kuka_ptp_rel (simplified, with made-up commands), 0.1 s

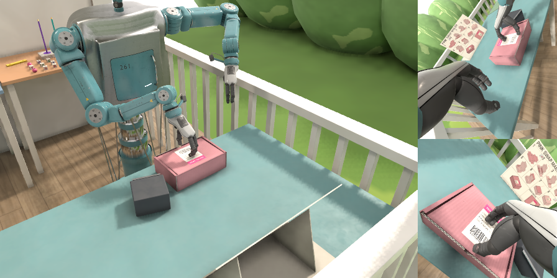R joints 38 -1 -45 92 2 -92 42, 488 9 854, -13 0 -99, 99 8 -13, 62, tips 15 11 125, 21 88 125, 4 87 125. L joints 74 87 -84 129 71 -42 13, 397 303 943, -1 0 -100, -82 57 0, 40, tips 15 -19 124, 21 -75 125, 4 -74 125. Torso joints 319. Base. Camera 1444 -595 1628, -67 50 -55, 61 79 -2

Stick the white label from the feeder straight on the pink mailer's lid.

R: PTP_REL {A1 -0.41, A2 0.52, A3 -0.46, A4 2.14, A5 -1.10, A6 -0.21, A7 0.44}
R: GRIP(62.3)
R: SET_index({index_x 0.2, index_y -1.5, index_z 0.0})
R: SET_middle({middle_x -0.8, middle_y -1.5, middle_z 0.3})
L: PTP_REL {A1 0.00, A2 0.13, A3 0.00, A4 0.18, A5 -0.10, A6 0.02, A7 0.10}
L: GRIP(40.2)
